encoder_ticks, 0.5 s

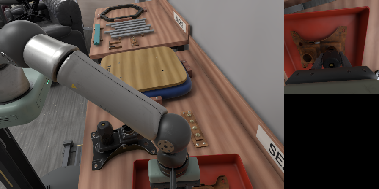R joints 51 69 21 57 -23 58 -113, 555 -455 72, 0 0 -100, -99 13 0, 51. Torso joints 559. Base. Camera 492 -770 624, 4 81 -58, 99 -13 -11
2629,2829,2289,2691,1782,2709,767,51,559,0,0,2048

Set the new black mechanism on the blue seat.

2629,2826,2289,2690,1782,2713,767,78,559,0,0,2048
